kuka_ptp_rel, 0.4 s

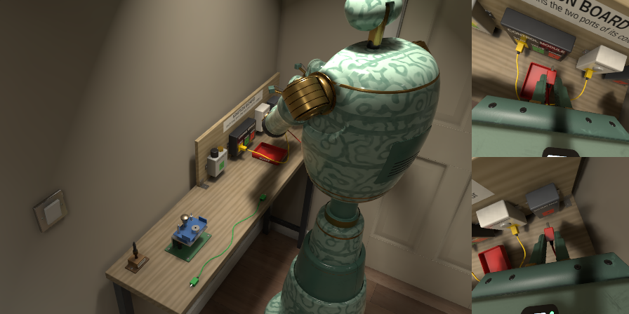R joints 42 36 -50 82 62 -72 39, 570 -249 1011, 47 12 -87, 27 -96 1, 17. L joints 42 -12 -62 67 42 -121 132, 473 -41 1015, 42 26 -87, 54 -84 0, 17. Torso joints 523. Base. Camera -721 1023 1982, 65 -48 -59, -58 -81 2

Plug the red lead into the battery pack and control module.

R: PTP_REL {A1 0.10, A2 -0.13, A3 0.03, A4 -0.66, A5 0.16, A6 0.38, A7 -0.58}
R: GRIP(0.0)
L: PTP_REL {A1 0.30, A2 -0.32, A3 -0.13, A4 -0.81, A5 -0.06, A6 0.46, A7 -0.19}
L: GRIP(0.0)
SET_base({forward 4.2, left -4.3, turn_left -0.32})
